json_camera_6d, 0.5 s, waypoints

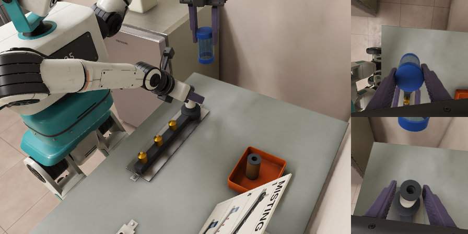R 56 -69 944, 51 13 85, 76 40 -52, 56. L 92 -243 891, 11 71 70, 92 20 -34, 51. Base. Camera 695, -10 -71 -70
{"right": {"position": [0.056, -0.069, 0.944], "rotation": [0.406, -0.909, -0.098, 0.760, 0.396, -0.516], "gripper": 0.056}, "left": {"position": [0.092, -0.243, 0.891], "rotation": [0.385, -0.678, 0.626, 0.917, 0.202, -0.345], "gripper": 0.051}, "base": [0.000, 0.000, 0.000]}

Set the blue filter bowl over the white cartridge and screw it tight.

{"right": {"position": [-0.005, -0.064, 0.859], "rotation": [0.406, -0.908, -0.099, 0.760, 0.396, -0.516], "gripper": 0.056}, "left": {"position": [0.036, -0.171, 0.841], "rotation": [0.386, -0.678, 0.626, 0.916, 0.203, -0.345], "gripper": 0.042}, "base": [0.000, 0.000, 0.000]}
